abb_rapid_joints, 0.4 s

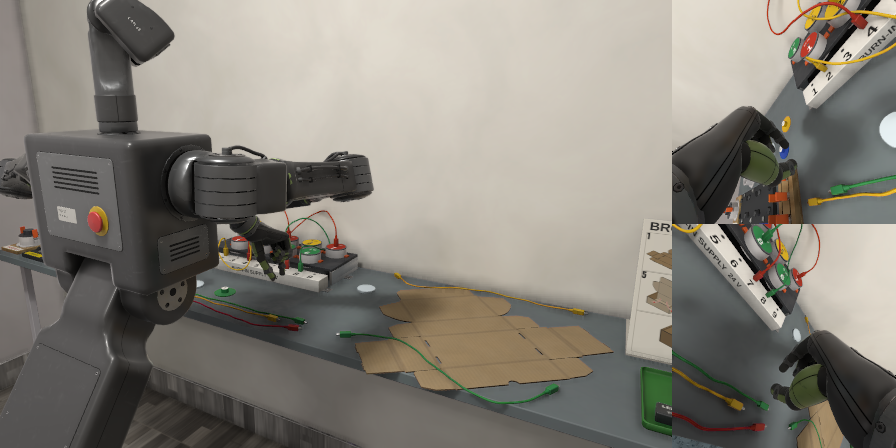R joints 86 11 -107 118 48 -107 103, 388 -41 908, 1 -34 -94, 100 -3 2, 9, tips 15 30 125, 15 64 126, 7 43 74, -10 40 65, -21 39 60. L joints 44 77 -67 133 15 -84 67, 408 385 912, 8 43 -90, -97 -16 -16, 8, tips 15 -30 124, 15 -63 125, 6 -43 74, -10 -40 66, -21 -39 60. Torso joints 428. Base. Camera -524 -746 1339, 83 49 -26, 51 -86 0
T_ROB_R: MoveAbsJ [86.1,11.2,-106.6,118.3,47.9,-106.8,103.4], vmax, fine, tool0;
T_ROB_R: g_MoveTo 8.9;
T_ROB_R: Set_thumb [14.7,29.8,124.6];
T_ROB_R: Set_index [15.1,64.2,125.5];
T_ROB_R: Set_middle [6.7,43.3,74.4];
T_ROB_R: Set_ring [-10.2,40.4,65.5];
T_ROB_R: Set_little [-21.1,39.3,59.6];
T_ROB_L: MoveAbsJ [43.9,76.7,-67.3,132.7,15.2,-84.0,66.5], vmax, fine, tool0;
T_ROB_L: g_MoveTo 8.1;
T_ROB_L: Set_thumb [15.1,-30.2,124.2];
T_ROB_L: Set_index [15.1,-63.5,125.5];
T_ROB_L: Set_middle [6.4,-43.3,74.3];
T_ROB_L: Set_ring [-9.6,-40.4,65.7];
T_ROB_L: Set_little [-21.3,-39.1,59.8];
Set_torso [428.2];
Set_base [0.0,0.0,0.0];

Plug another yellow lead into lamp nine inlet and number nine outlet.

T_ROB_R: MoveAbsJ [85.1,-1.5,-117.3,112.6,55.2,-112.7,108.9], vmax, fine, tool0;
T_ROB_R: Set_thumb [14.7,29.9,124.6];
T_ROB_R: Set_index [15.4,64.2,125.4];
T_ROB_R: Set_middle [6.6,43.3,74.5];
T_ROB_R: Set_ring [-10.3,40.6,65.0];
T_ROB_R: Set_little [-21.4,38.7,59.7];
T_ROB_L: MoveAbsJ [37.0,83.8,-74.2,131.5,3.4,-80.2,60.9], vmax, fine, tool0;
T_ROB_L: g_MoveTo 8.0;
T_ROB_L: Set_thumb [14.9,-30.2,124.2];
T_ROB_L: Set_index [14.9,-63.2,125.4];
T_ROB_L: Set_middle [6.3,-43.4,74.6];
T_ROB_L: Set_ring [-9.7,-40.1,65.5];
T_ROB_L: Set_little [-21.1,-39.1,59.8];
